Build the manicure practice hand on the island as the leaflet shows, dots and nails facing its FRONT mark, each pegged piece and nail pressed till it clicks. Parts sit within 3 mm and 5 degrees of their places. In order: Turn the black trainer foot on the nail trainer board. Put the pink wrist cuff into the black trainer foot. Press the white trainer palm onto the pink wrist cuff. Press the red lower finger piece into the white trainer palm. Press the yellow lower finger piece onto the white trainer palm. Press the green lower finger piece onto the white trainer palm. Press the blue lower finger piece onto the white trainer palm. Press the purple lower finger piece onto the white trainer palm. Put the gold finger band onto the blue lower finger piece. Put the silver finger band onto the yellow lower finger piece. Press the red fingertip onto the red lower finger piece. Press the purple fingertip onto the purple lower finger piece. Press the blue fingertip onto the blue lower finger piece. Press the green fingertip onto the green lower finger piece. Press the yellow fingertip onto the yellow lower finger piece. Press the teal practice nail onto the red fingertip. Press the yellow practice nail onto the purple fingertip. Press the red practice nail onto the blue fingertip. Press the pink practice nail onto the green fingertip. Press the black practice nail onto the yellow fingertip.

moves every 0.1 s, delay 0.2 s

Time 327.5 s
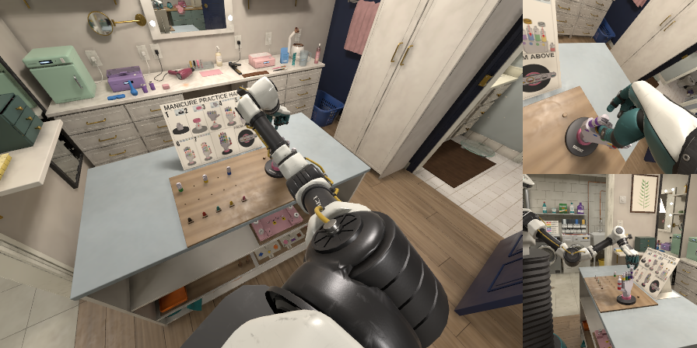C547 R515612418500600501553499585016t515525624i515569625m506543572r490541564l478539557e534600330 E452546

R455512485500471500500
R451522484500472500500l500500501
R452528485500475500500
R454531486500478500500
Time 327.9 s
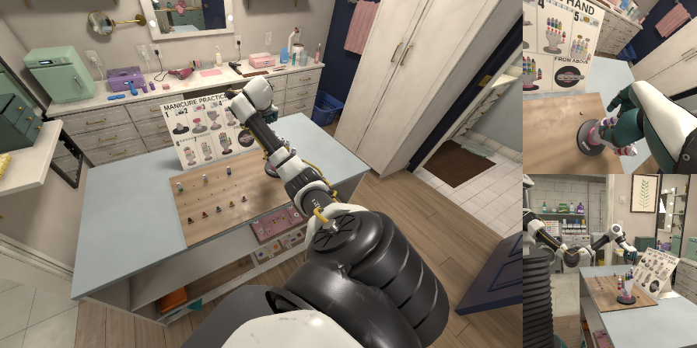C547 R502612414500600501522499597016t515525624i515569625m506543574r490540566l479539559e533602329 E452546

R457534486500479500500
R458536486500479500500
R459538486500478501500
R462539488500478501500
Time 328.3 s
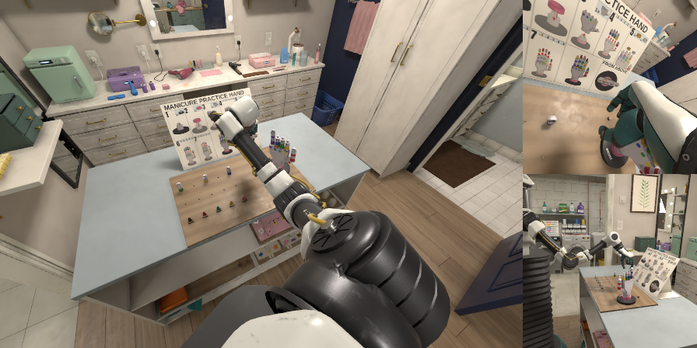C547 R484626409500600500492500600016t515525624i515569625m506543574r490540566l479539560e526609323 E452546

R468540489500479500500
R474539491500482500500
R484532494500487500500
R493521497501492501500
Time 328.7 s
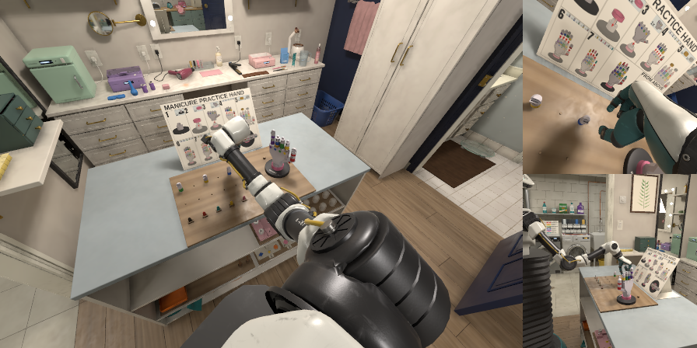C547 R469642405501600500463500593016t515525624i515569625m506543574r490540566l479539560e519615317 E452546

R499510498501496501500
hold
hold
hold
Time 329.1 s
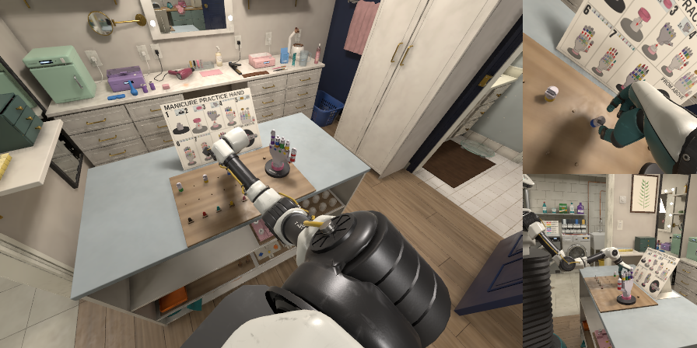C547 R467650404500600500454500589016t515525624i515569625m506543574r490540566l479539560e518616314 E452546

hold
R500503500
R500509501
R500515501
R500517500
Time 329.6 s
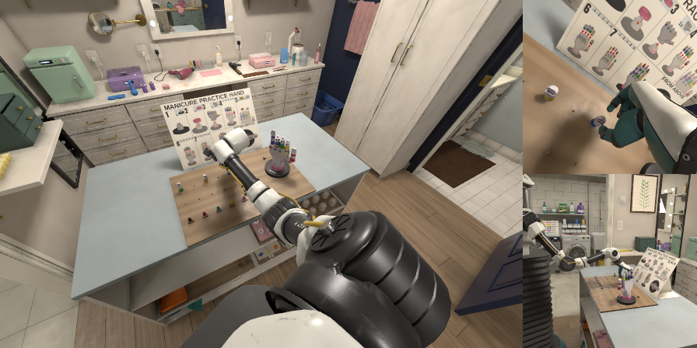C547 R467651404500600500454500589016t515525624i515569625m506543574r490540566l479539560e518616315 E452546

R500516499
R500513498
R500507498
hold
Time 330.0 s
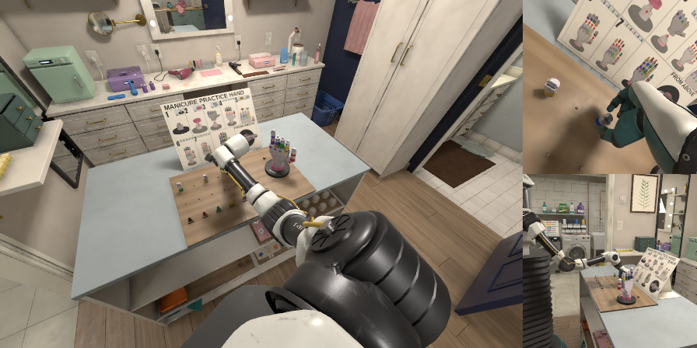C547 R467659405500600500454500589016t515525624i515569625m506543574r490540566l479539560e517617313 E452546

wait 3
Rt500503500i500496500
hold
Rt500503500i500496500
Rt500503500i500496500
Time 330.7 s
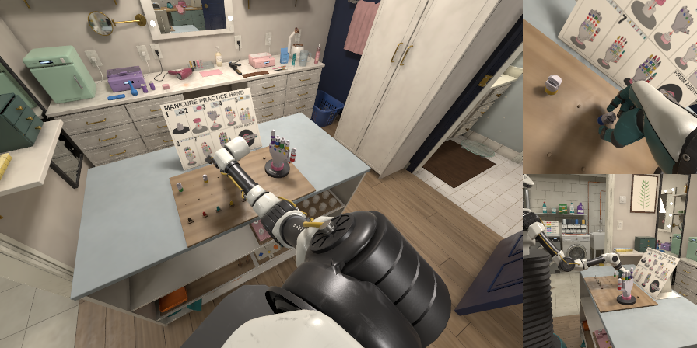C547 R467660404500600500454500589014t515526624i515567625m506543574r490540566l479539560e517617313 E452546

Ri500496500
Rt500503500i500496500
Rt500503500i500496500
Ri501495500
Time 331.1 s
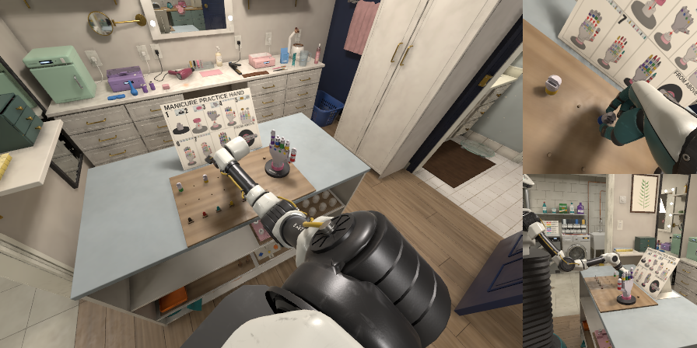C547 R467660404500600500454500589009t515529624i515563625m506543574r490540566l479539560e517617313 E452546

Rt500503499i501495498
Rt501514495i502485494m500500497r500500498l500500498
Rt503525490i504476489r500500497l501500497
Rt503528489i505475489m500500497
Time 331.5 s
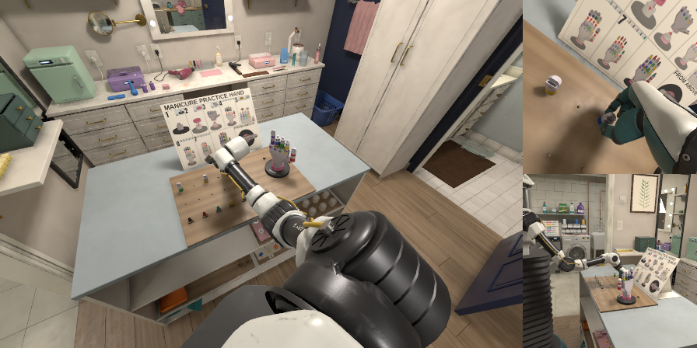C547 R467660404500600500454500589006t515530624i516560625m506543574r490540566l479539560e517617313 E452546

Ri504474488m500500497r500500497l501501497
Rt503523491i503477490m500500497r500500497
R500494499t503515495i502485494m500500497l500500498
R500488499t502511497i501489496m500500497r500500497l500500498
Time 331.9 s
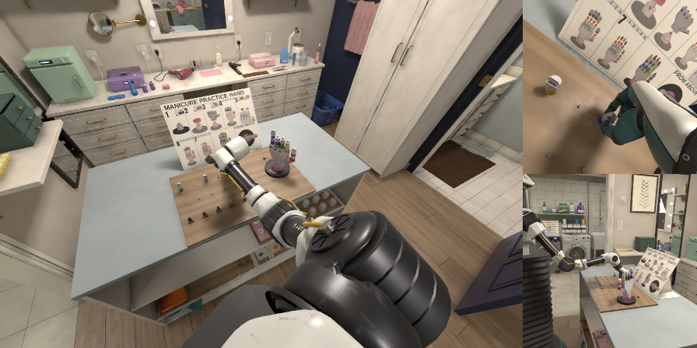C547 R467660404500600500454500589004t515532623i516559625m506543571r490540563l479540556e517617313 E452546

R500478499500501500500t502511497m500500497l500500498
R501468499500503500500m500500497r500501497l500501498
R503456499500507500500m500500497l500501498
R506446500500511500500
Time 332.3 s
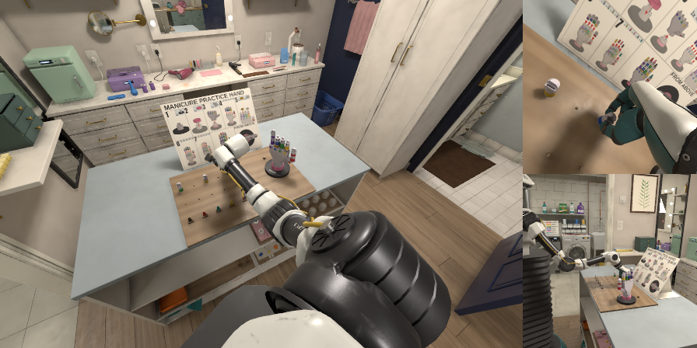C547 R467656404500600500454500589005t515531624i516560625m507544567r490540559l479540553e518617314 E452546

R512443501500515500500t502514496i502488496m500501498r500501499l500501499
R520444503500519500500t503517495i503485495
R530450504499520500500t503519493i503482493m500501499r500501499
R539453507499519499500t503521492i504479491r500501499
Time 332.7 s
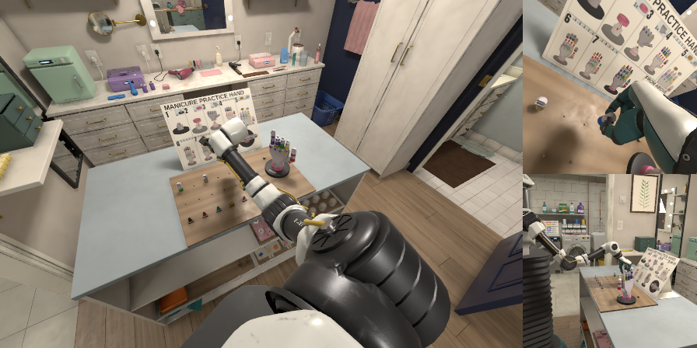C547 R470635405500600501470499595005t515532624i516560625m507544564r490541557l478542551e518613318 E452546

R544459507500517499500t503524491i504476490
R547461508500516500500t503526489i504473487r499501499
R548465508500516500500
R550467508500517500500t504519493i503481492l500500499
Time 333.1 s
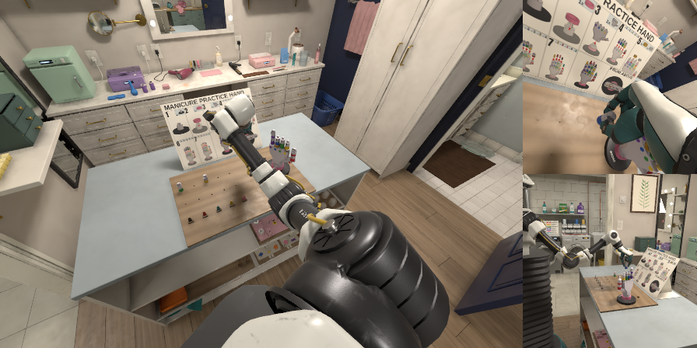C547 R483620408500600500492500600004t515533623i519560625m507545563r490542556l478542551e524609323 E452546

R551470508500520499500t503510497i502489496m500500499
R553473508499523499500
R550483508499526500500
R543501507500528500500t501511497
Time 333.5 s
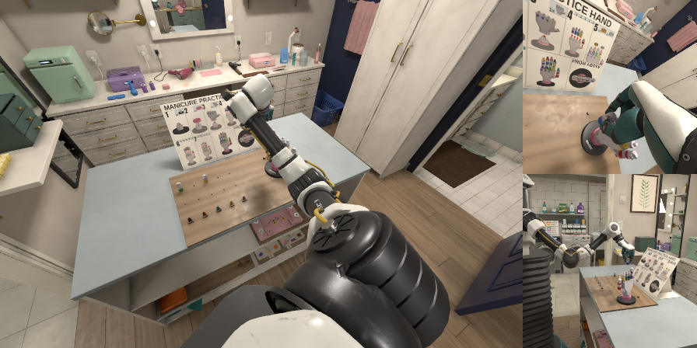C547 R505606412500600500520500598005t516532624i516560625m507545562r489543556l478542551e539599330 E452546

R530515504500524499500t501513496i502487496
R515520501500515499500m500500501
R504515499500507499500t501516495i502485495
R500507499t501511497i502489496
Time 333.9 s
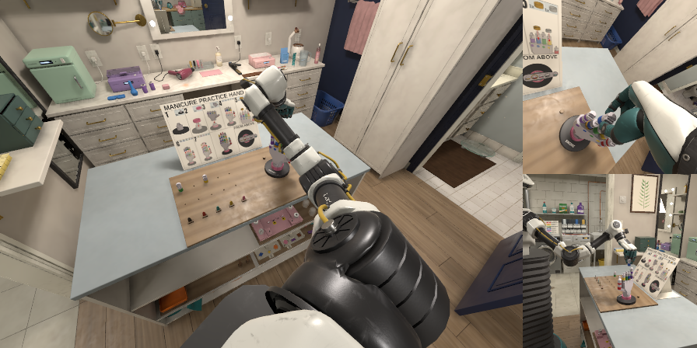C547 R519606414500600500549500587005t516532624i516560625m507545562r489543555l478542550e542597331 E452546

hold
hold
hold
hold
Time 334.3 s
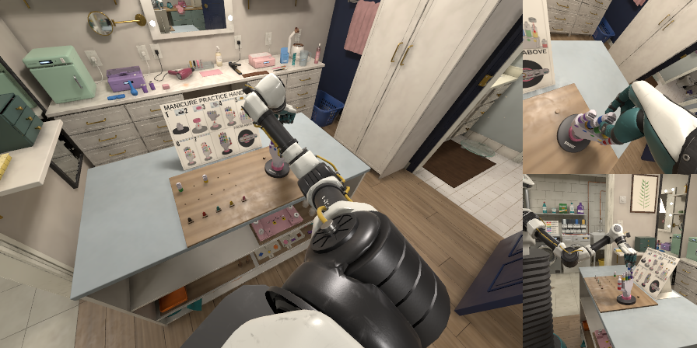C547 R520611415500600500554500584005t516532624i516560625m507545563r489543555l478542550e542599330 E452546

R499500498501501499500
R499503498
R500505499
R500505499500500499500
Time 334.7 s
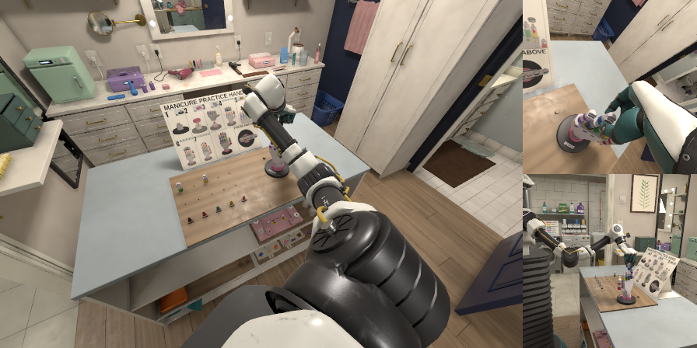C547 R520611415501600500555499584005t516532624i516560625m507545563r489543555l478542550e541599330 E452546

hold
hold
Rt501515495i502486495
Rt501518494i502483494
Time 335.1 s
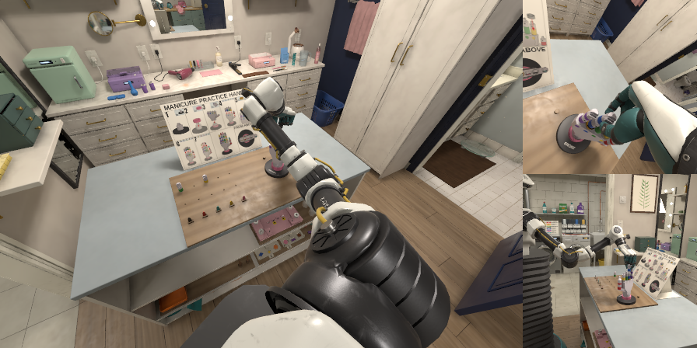C547 R520613415502600500555499584005t516532624i516560625m507545563r489543555l478542550e541600329 E452546

Rt502520493i503480492
R500501499t502524491i504476490
R500503498t503527489i505474488
R500506498
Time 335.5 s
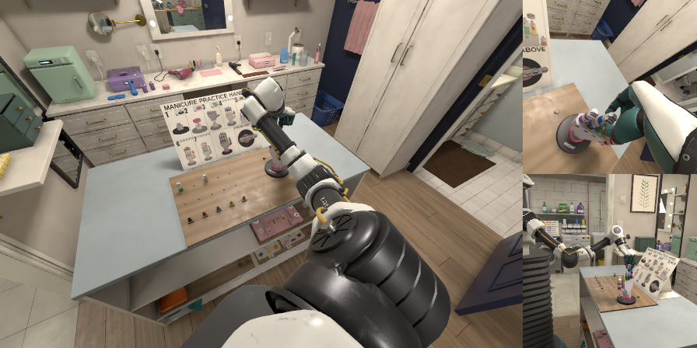C547 R520613415502600500555499584004t516532624i516559625m507545563r489543555l478542550e541600329 E452546

R500508498
R500510498
R500512498
R500512498
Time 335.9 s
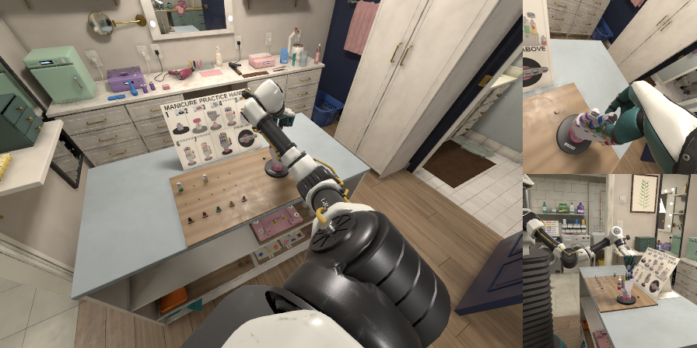C547 R520614415502600501555498584004t516533623i516559625m507545563r489543555l478542550e541600329 E452546

hold
hold
R500501499
R500496499
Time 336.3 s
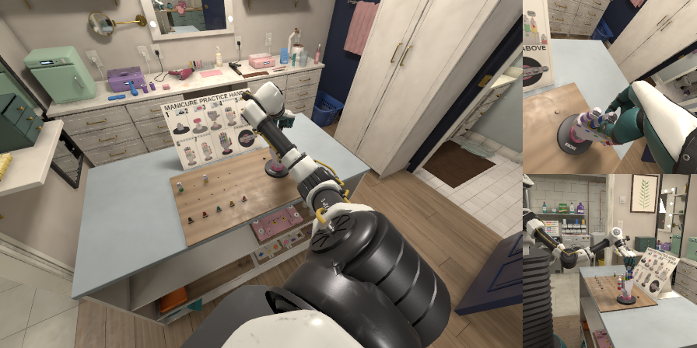C547 R520616415502600501555498584004t516533623i516559625m507545563r489543555l478542550e542601329 E452546

R500495499
hold
Rt502523491i504477490
Rt501515495i502485494m500500499
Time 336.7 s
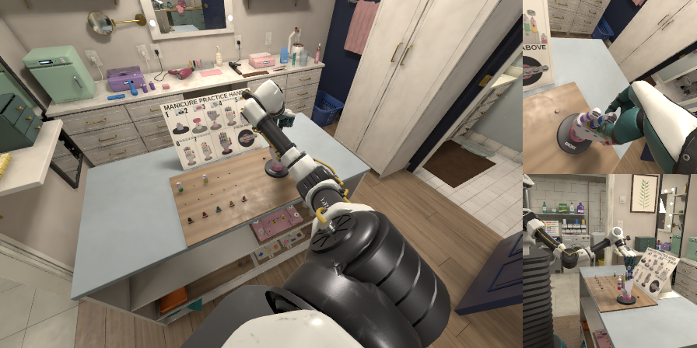C547 R520615415502600500555499584004t516533624i516559625m507545563r489543555l478542550e541600329 E452546

Rt501517494i502483493
Rt500509497i501491497
Rt500501500i501500500m500500501
Rt500498500i500502500m500500501
Rt500496500i500504500
Rt500495500i500506500m500500502r500499502l500499501
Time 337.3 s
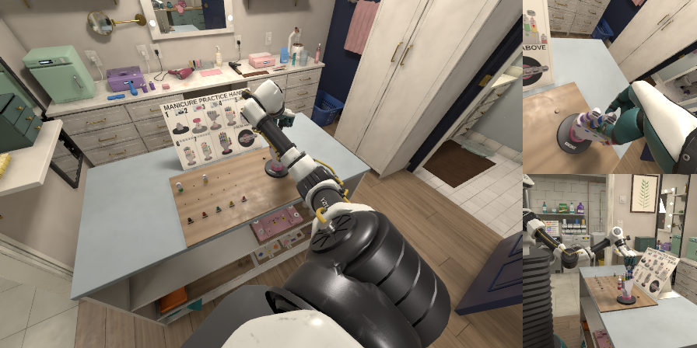C547 R520615415502600500555499584006t516531624i516560625m507545562r489543555l478542550e541600329 E452546

Rt499495500i499506500m500497504r500498506l501498505
Rt499497500m500500506r500499504l501499504
Rm500500506r501497504l501499506
R500495498m500500503r500499505
